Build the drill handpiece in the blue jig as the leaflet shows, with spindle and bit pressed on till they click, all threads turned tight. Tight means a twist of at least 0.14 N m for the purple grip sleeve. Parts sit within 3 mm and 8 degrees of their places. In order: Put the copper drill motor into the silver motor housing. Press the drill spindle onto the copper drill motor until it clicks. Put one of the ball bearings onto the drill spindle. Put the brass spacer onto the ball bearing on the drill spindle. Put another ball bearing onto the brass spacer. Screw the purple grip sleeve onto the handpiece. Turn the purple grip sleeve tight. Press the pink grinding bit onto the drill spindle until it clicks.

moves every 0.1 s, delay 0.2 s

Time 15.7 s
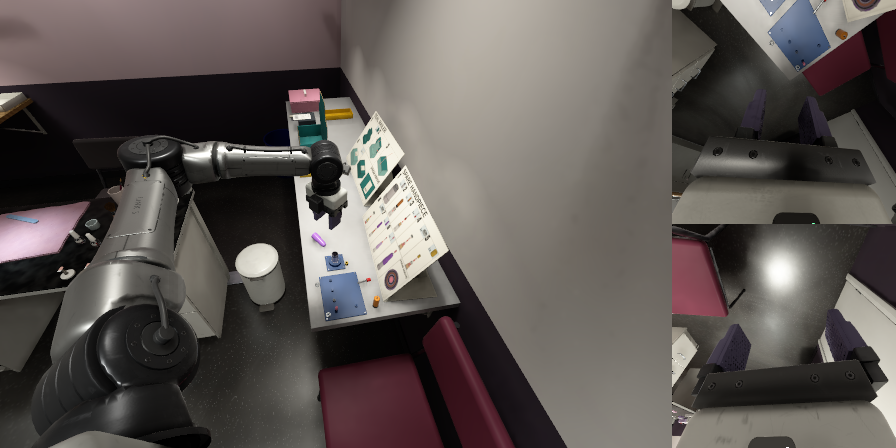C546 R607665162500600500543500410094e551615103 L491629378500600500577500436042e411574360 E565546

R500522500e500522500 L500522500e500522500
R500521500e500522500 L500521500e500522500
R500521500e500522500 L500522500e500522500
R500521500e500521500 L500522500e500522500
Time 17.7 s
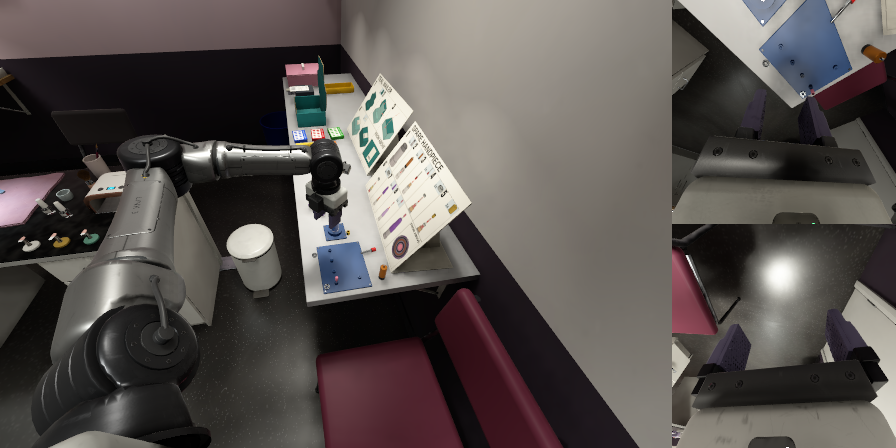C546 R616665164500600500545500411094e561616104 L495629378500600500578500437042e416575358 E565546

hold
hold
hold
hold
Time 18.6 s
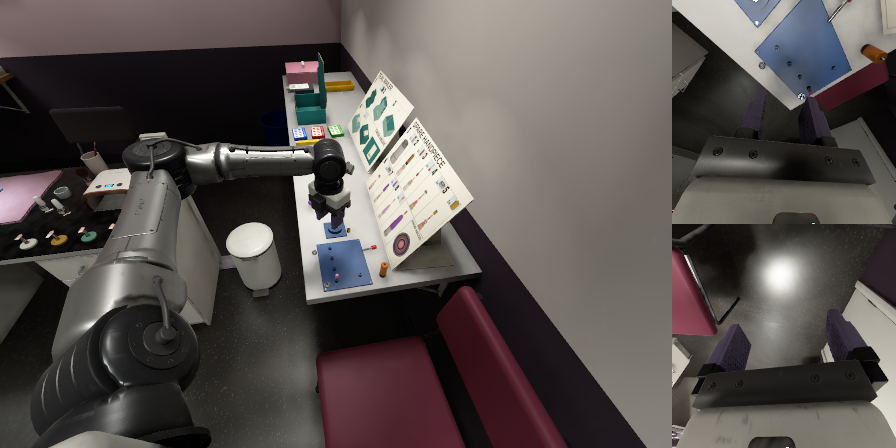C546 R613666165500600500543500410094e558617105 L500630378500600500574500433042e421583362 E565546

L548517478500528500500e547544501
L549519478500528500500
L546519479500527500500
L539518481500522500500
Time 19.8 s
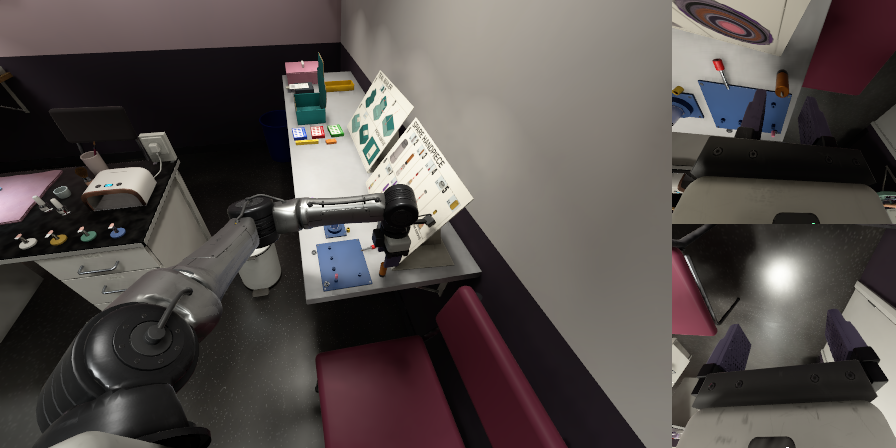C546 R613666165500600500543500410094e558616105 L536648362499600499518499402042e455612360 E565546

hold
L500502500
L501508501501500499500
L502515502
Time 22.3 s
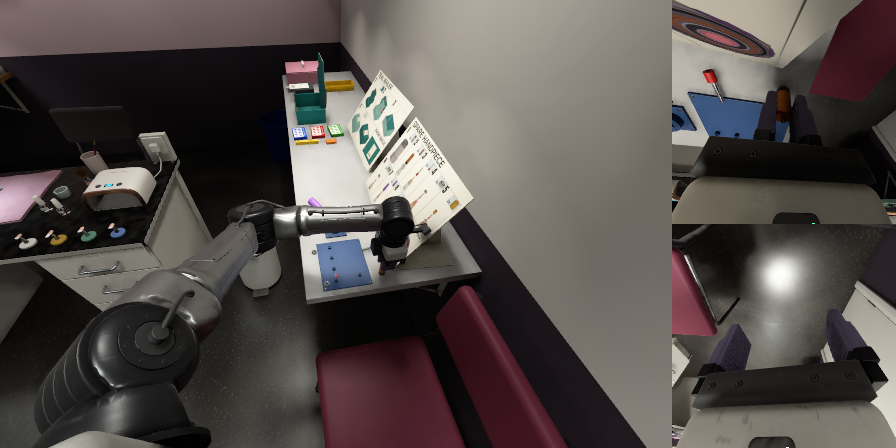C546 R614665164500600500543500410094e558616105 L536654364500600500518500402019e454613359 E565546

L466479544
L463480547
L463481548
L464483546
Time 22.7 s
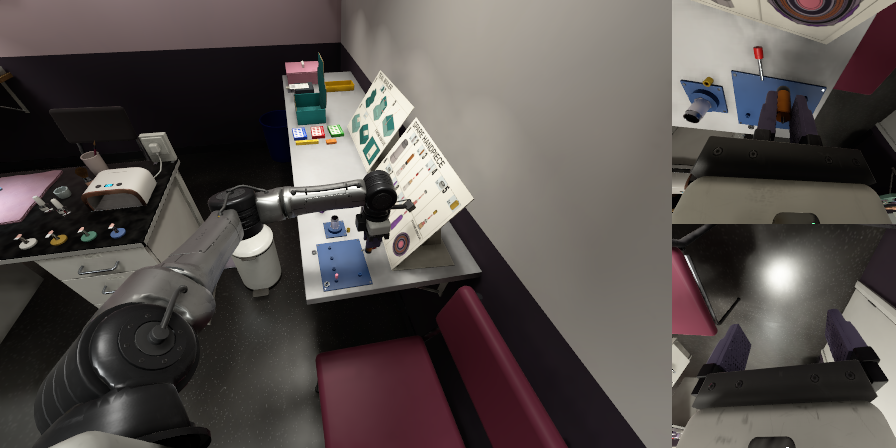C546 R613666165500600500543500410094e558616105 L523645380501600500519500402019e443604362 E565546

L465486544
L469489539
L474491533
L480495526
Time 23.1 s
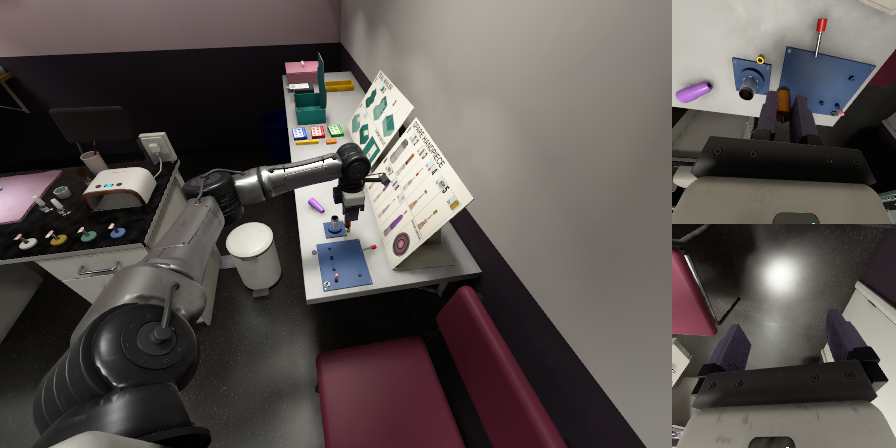C546 R613666165500600500543500410094e558616105 L509639398501600500519500402019e434596363 E565546

L485499520
L490503512
L495506506
L499507501
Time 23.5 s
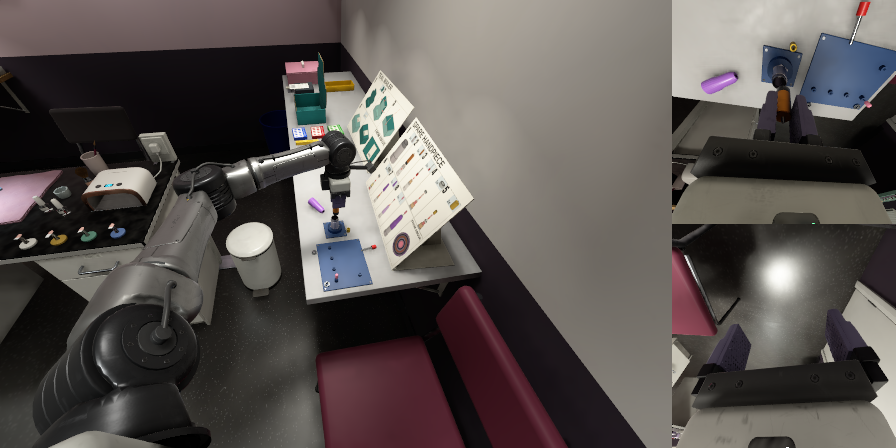C546 R614666165500600500543500410094e558616105 L502638406501600500519500402019e432594363 E565546

hold
L500501500
hold
hold
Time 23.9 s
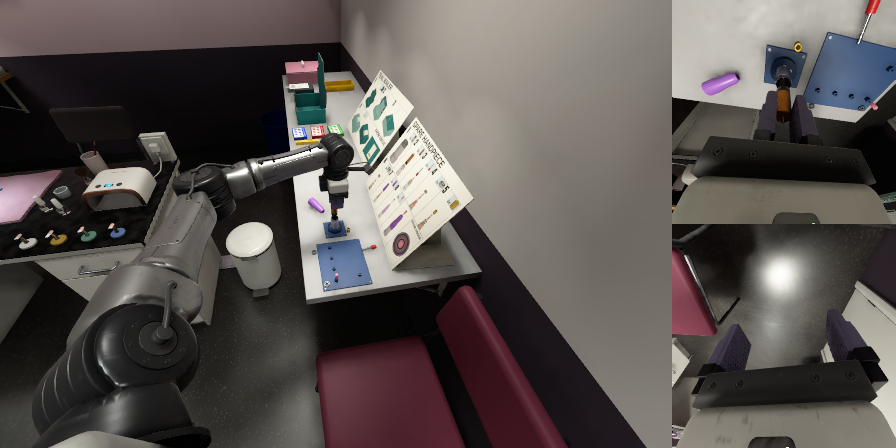C546 R614665165500600500543500410094e558616105 L502640407500600500519500402019e432594363 E565546

hold
L501505499
L502509499
L502512499
L501513500
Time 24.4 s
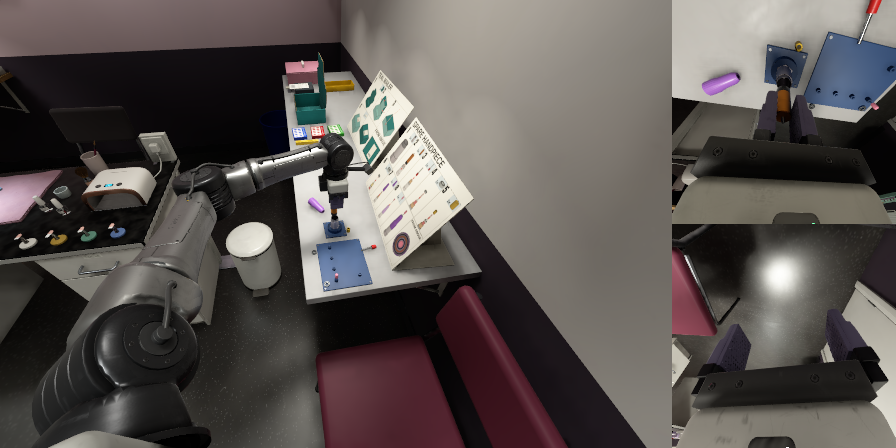C546 R614666165500600500543500410094e558616105 L502641407500600500519500402019e432595363 E565546

L500517500
L500519500
L500517500
L500514500
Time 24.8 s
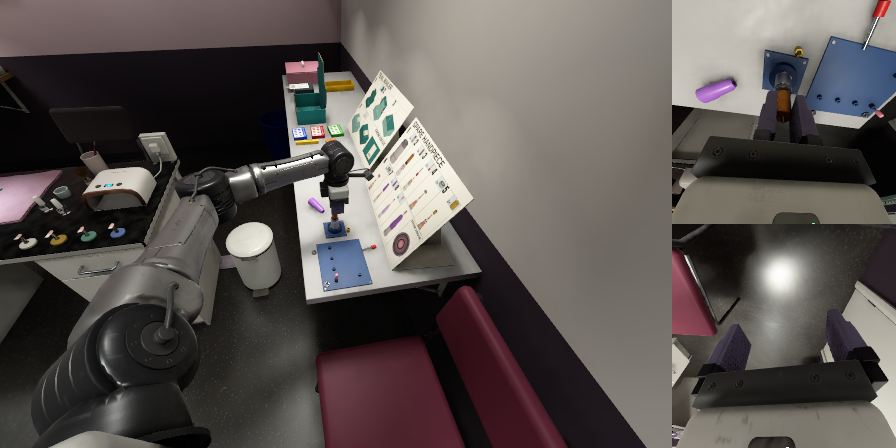C546 R614666165500600500543500410094e558616105 L502647407500600500519500402019e433598363 E565546

L500510500
L500507500
hold
hold
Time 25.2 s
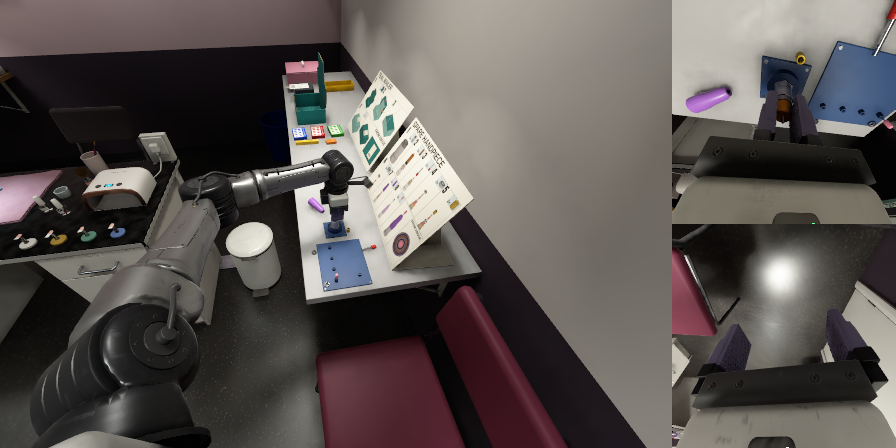C546 R614666165500600500543500410094e558616105 L502653407500600500519500402019e433599362 E565546

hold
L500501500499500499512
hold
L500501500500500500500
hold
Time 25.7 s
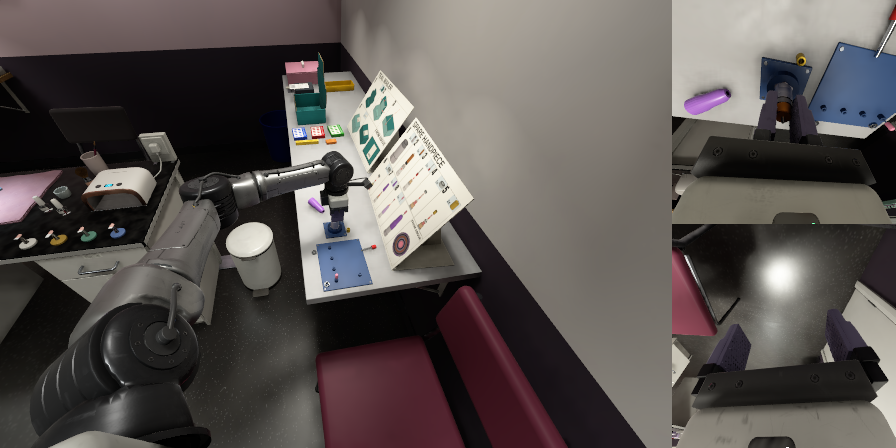C546 R614666165500600500543500410094e558616105 L502653407501600499519499402019e433599362 E565546

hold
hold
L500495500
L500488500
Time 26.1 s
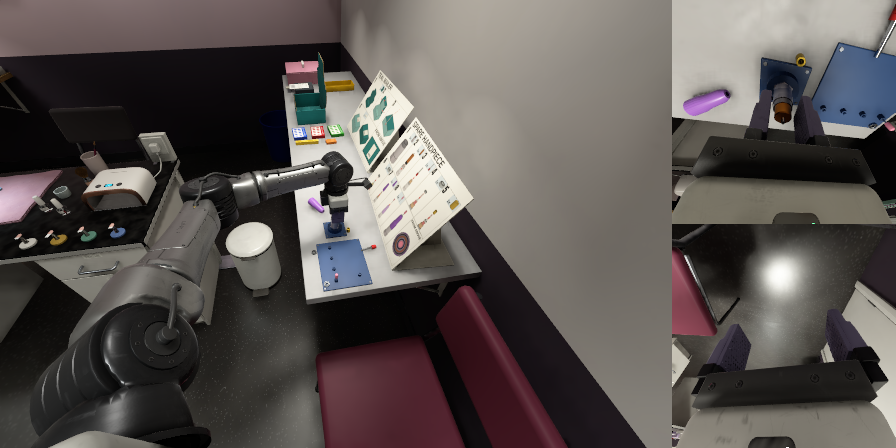C546 R614666165500600500543500410094e558616105 L502653407501600500519500402031e433599362 E565546

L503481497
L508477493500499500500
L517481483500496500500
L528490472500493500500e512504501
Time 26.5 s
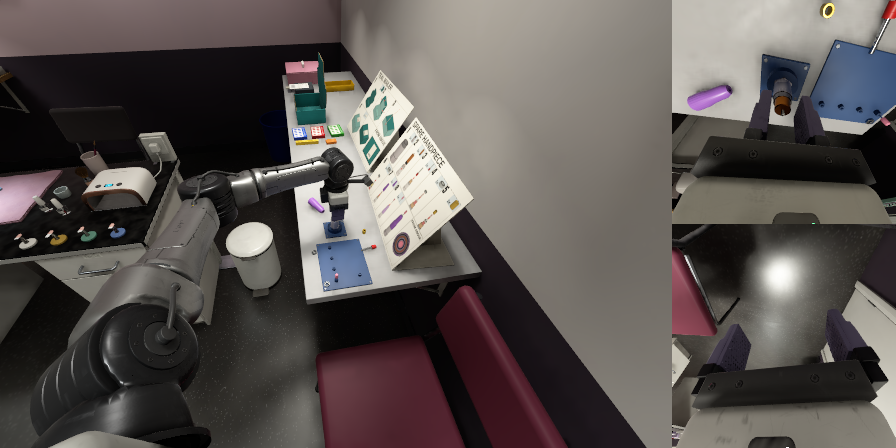C546 R613666165500600500543500410094e558616105 L503648406501600500519500402031e433597363 E565546

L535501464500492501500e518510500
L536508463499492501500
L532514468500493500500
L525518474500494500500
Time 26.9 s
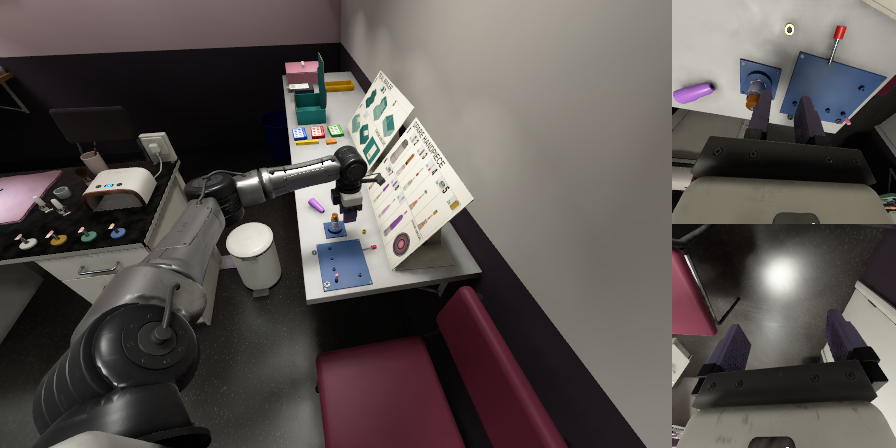C546 R614666164500600500543500410094e558617105 L514645394500600500528500404031e440601363 E565546

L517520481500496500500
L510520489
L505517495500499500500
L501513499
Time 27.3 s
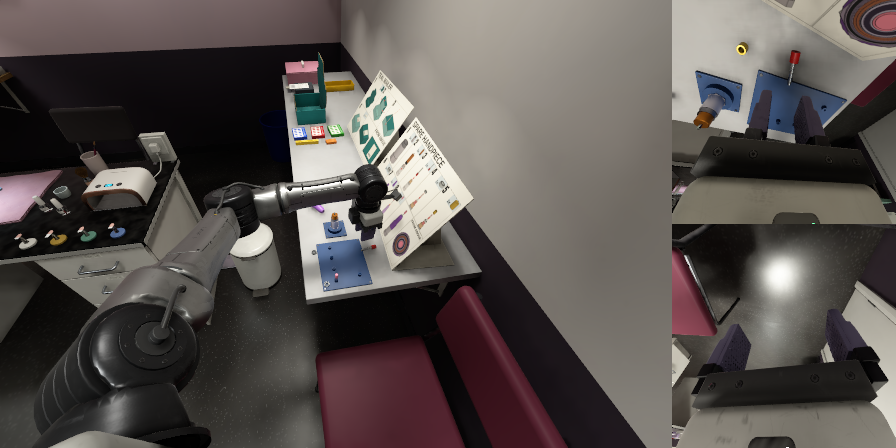C546 R614665165500600500543500410094e558616105 L524652385500600500535500406031e445607361 E565546

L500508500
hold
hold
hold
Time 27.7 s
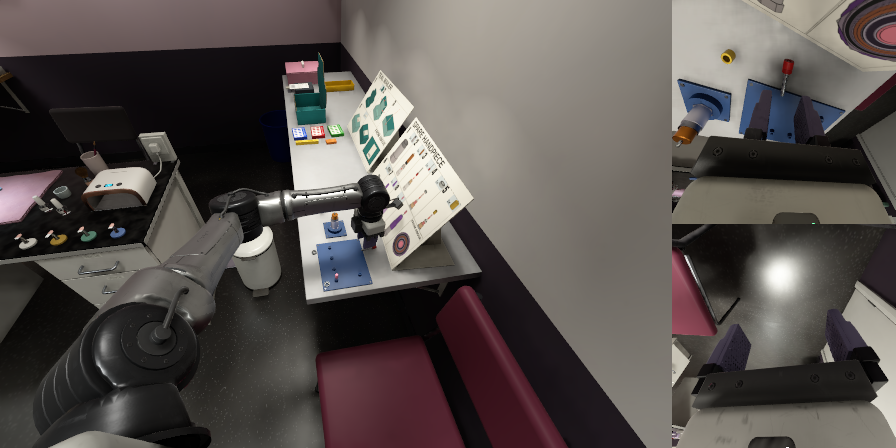C546 R614665165500600500543500410094e558616105 L524657384500600500536500407031e446609361 E565546

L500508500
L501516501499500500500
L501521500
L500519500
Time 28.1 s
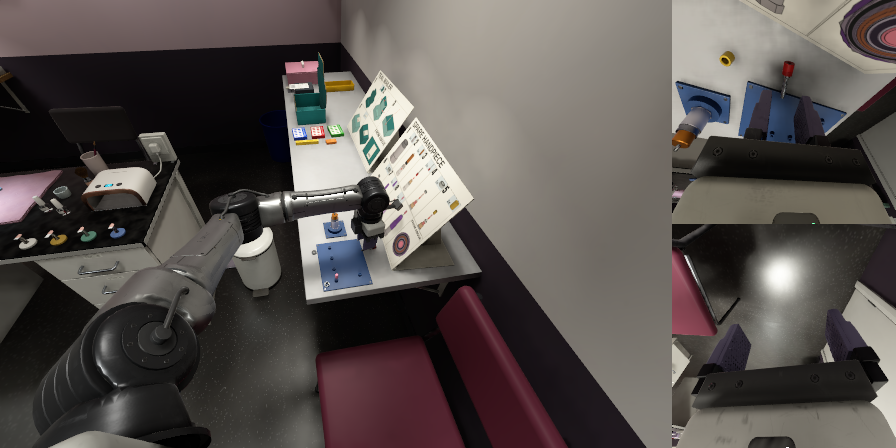C546 R613666165500600500543500410094e558616105 L524660384500600500535500406031e446610360 E565546

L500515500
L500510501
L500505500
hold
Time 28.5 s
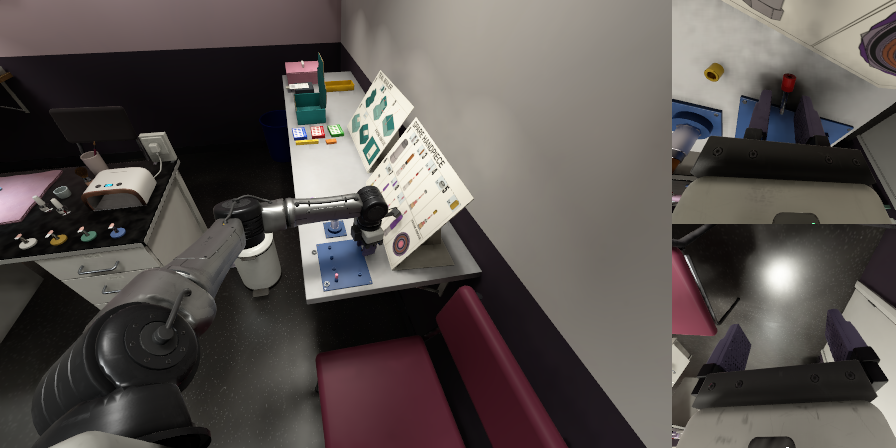C546 R613665165500600500543500410094e558616105 L525666384500600499536499407031e447612359 E565546

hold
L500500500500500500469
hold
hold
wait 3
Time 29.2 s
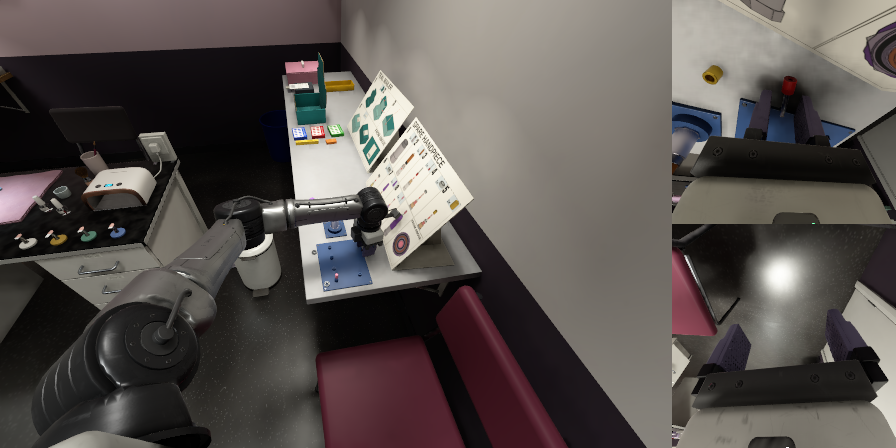C546 R614665165500600500543500410094e558616105 L525666384500600499536499407025e447613359 E565546

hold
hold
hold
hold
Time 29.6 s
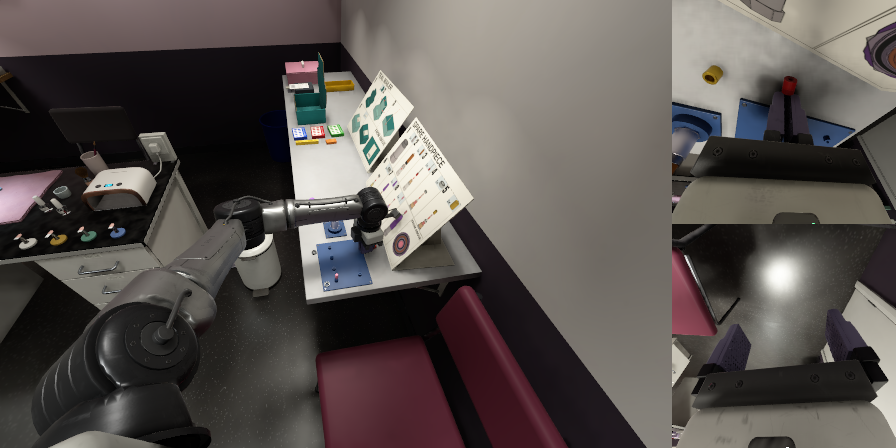C546 R614665165500600500543500410094e558616105 L525667384500600499536499407005e447613359 E565546

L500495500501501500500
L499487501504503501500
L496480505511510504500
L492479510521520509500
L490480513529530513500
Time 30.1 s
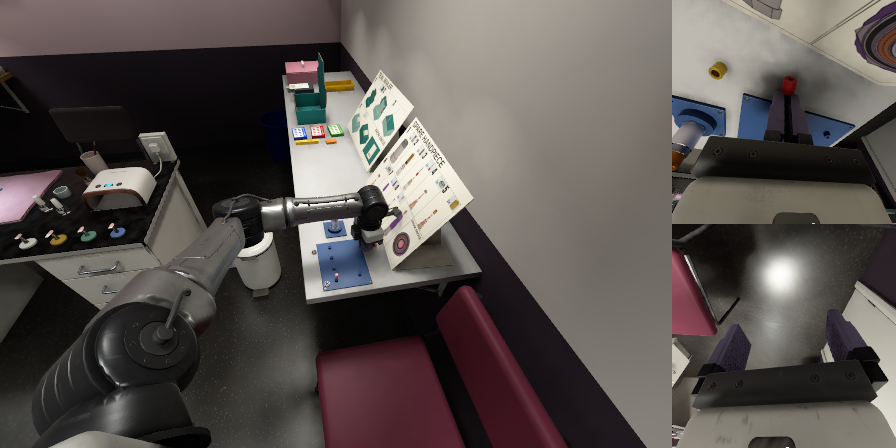C546 R614665165500600500543500410094e558616105 L524663385499600503533504406005e447612360 E565546

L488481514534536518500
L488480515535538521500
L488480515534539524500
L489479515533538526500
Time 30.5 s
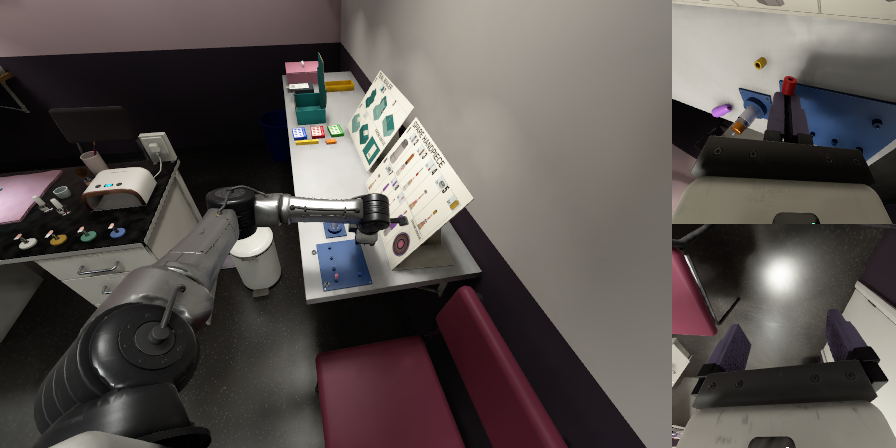C546 R614665164500600500543500410094e558616105 L519654390490585552478549416005e443605362 E565546

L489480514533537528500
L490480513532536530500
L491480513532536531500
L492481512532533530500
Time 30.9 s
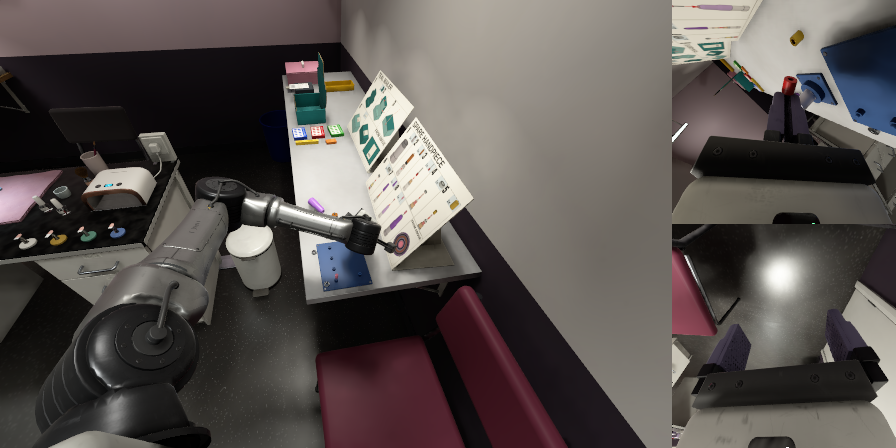C546 R614665165500600500543500410094e558616105 L515646396501549587423556469005e436599363 E565546

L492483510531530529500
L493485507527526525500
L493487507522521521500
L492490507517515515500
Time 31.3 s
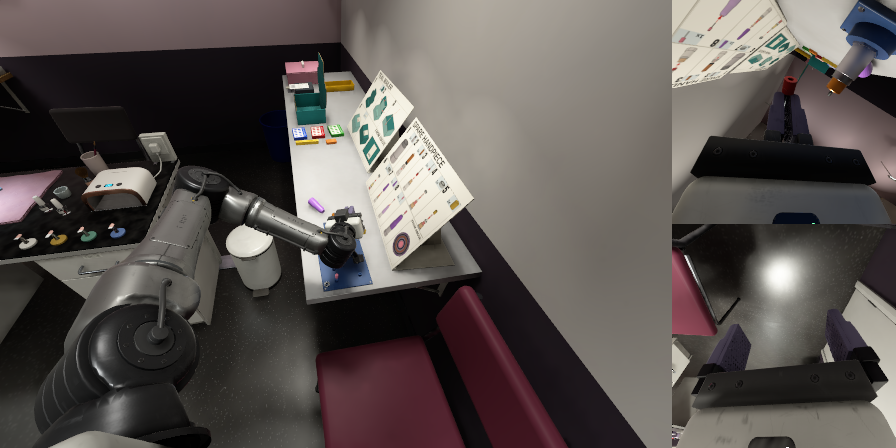C546 R614665164500600500543500410094e558616105 L512639400528516595405521525005e427593362 E565546

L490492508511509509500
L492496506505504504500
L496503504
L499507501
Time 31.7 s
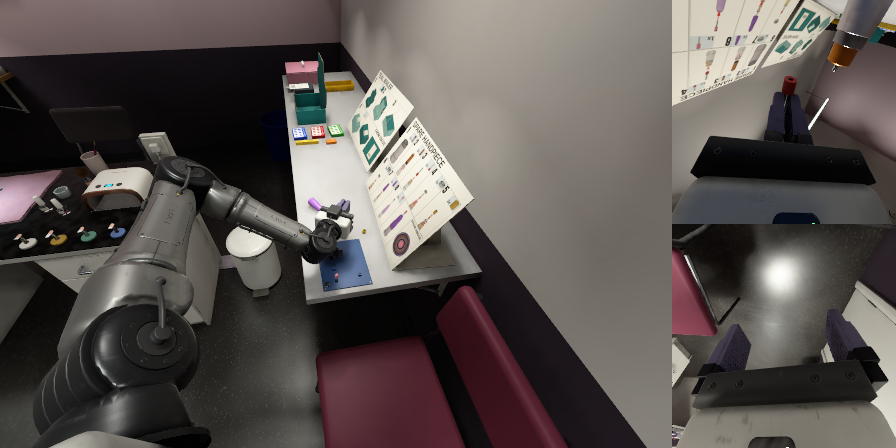C546 R613665165500600500543500410094e558616105 L508635403541505591409500541005e421588362 E565546

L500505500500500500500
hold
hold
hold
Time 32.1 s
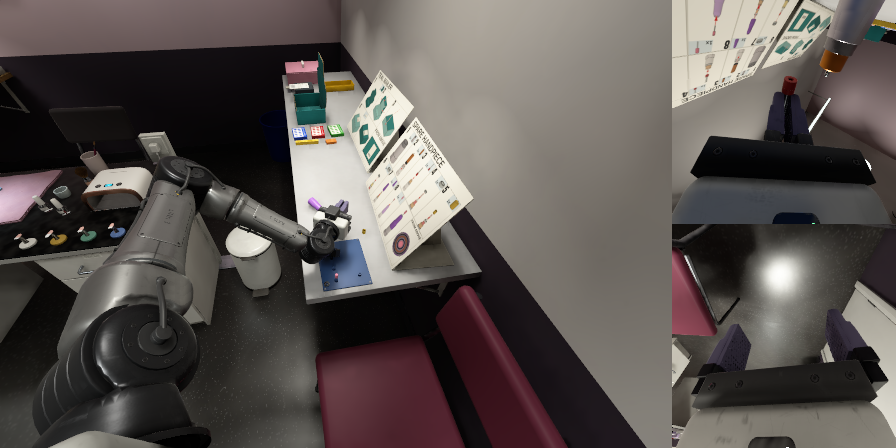C546 R614665165500600500543500410094e558616105 L508637403541505591409500541005e422588362 E565546

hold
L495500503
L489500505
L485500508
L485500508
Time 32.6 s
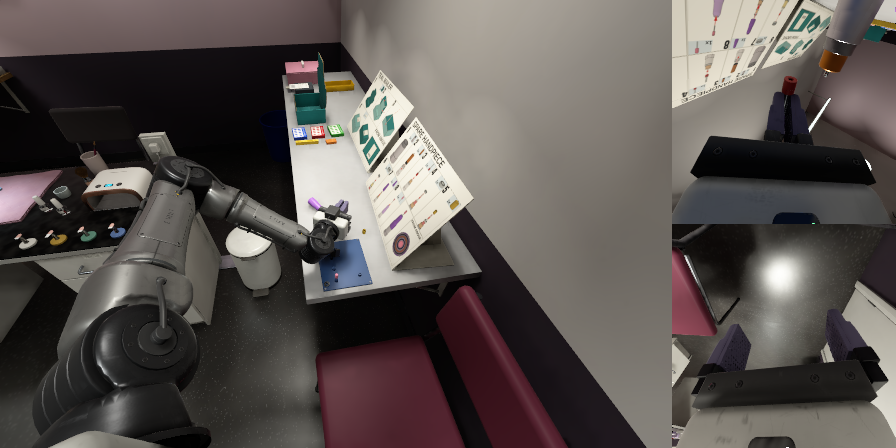C546 R614665164500600500543500410094e558616105 L507637404541505591409500541005e420587361 E565546

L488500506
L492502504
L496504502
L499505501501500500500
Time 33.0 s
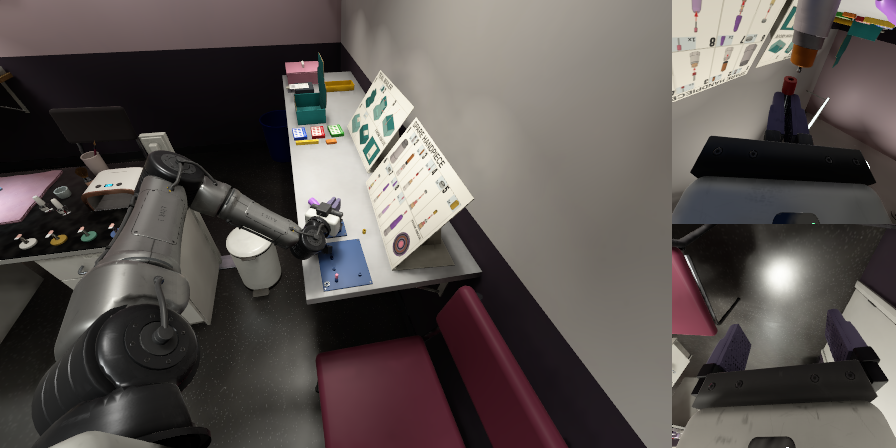C546 R614665165500600500543500410094e558616105 L502637407541505591409500541005e418585361 E565546

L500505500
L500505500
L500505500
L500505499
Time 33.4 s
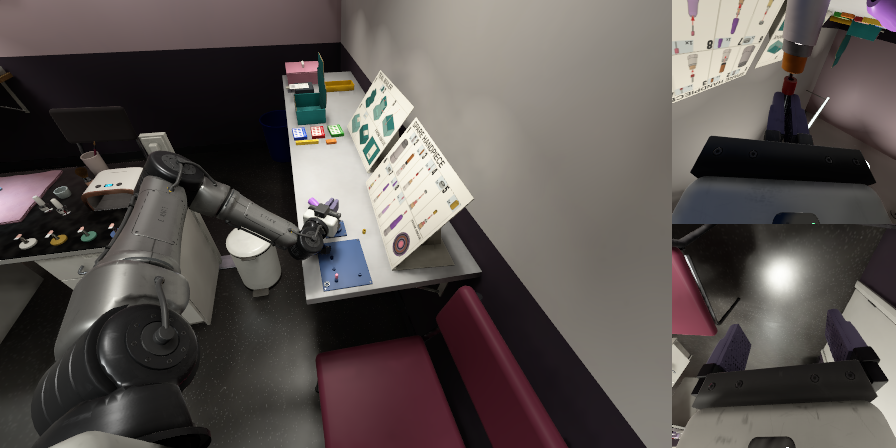C546 R614665165500600500543500410094e558616105 L501639407541504591409500541005e418586361 E565546

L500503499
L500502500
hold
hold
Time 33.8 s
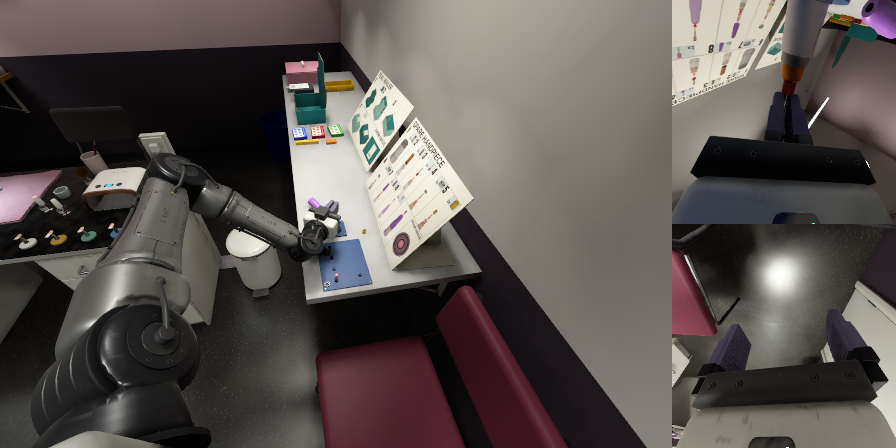C546 R614665165500600500543500410094e558616105 L501641407541504591409500541005e419586361 E565546

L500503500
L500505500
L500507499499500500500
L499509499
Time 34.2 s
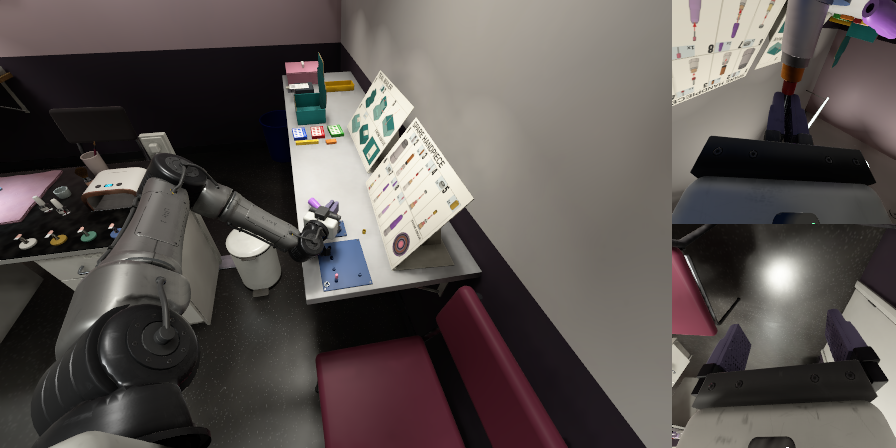C546 R614665165500600500543500410094e558616105 L501641407541504591409500541005e419587361 E565546

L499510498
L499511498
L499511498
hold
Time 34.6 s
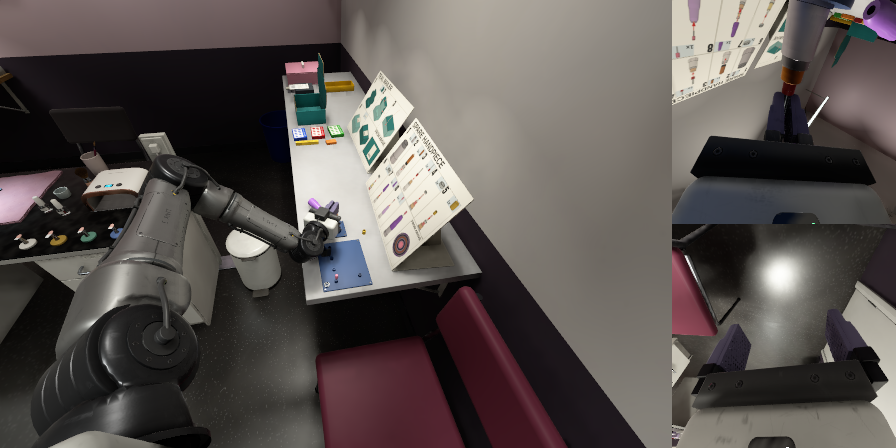C546 R614666165500600500543500410094e558617105 L501641407541503591409501541005e420588361 E565546

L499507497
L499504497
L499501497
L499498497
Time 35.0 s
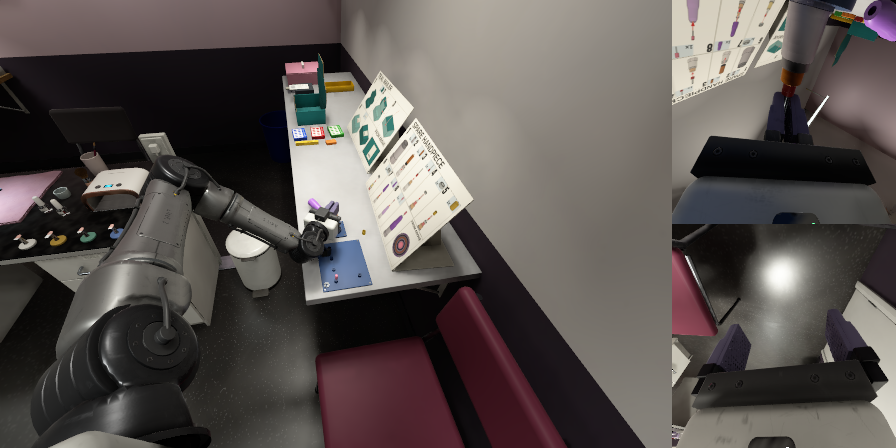C546 R614666165500600500543500410094e558617105 L501641407541502591409500541005e419588361 E565546

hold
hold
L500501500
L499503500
